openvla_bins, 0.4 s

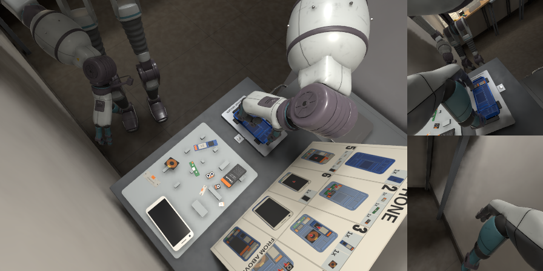R -370 -38 977, -5 37 93, -21 90 -38, 119, tips 21 -14 152, 30 130 154, 6 130 155. L 147 -27 660, 4 44 89, 73 60 -33, 53, tips 21 -7 153, 21 -108 154, 9 -54 92. Base. Camera 1482, 5 -38 -93

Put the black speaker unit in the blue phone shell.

128 128 128 128 128 128 255 128 128 128 128 128 128 128 128 128 127 131 132 128 128 128 114 128 128 128 128 128 128 128 128 128 128 128 128
